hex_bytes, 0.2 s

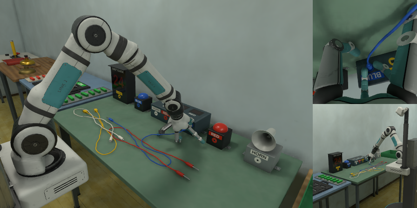R 140 557 888, 26 88 40, 32 -47 83, 46, tips 0 -31 132, 114 -37 128, 17 24 132, -19 25 131, -112 -37 130. Base. Camera 582, 1 41 91, 100 -2 0

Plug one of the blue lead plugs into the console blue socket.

8137EE7B28278157FBABF800800800800800800800800800800800800800800800805800801
